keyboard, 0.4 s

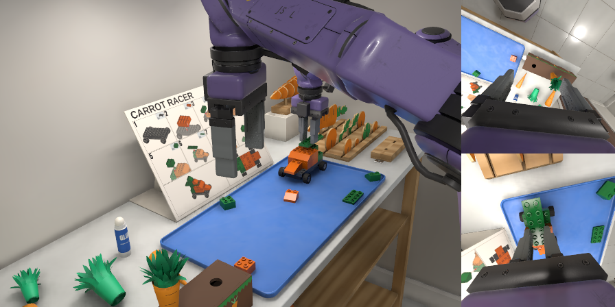R 205 465 1172, 0 100 0, 79 0 -62, 25. L 3 245 567, 0 100 0, -40 0 -91, 94. Camera 574, -2 40 92, 100 5 0

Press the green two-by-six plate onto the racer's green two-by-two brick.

R> f1 x25
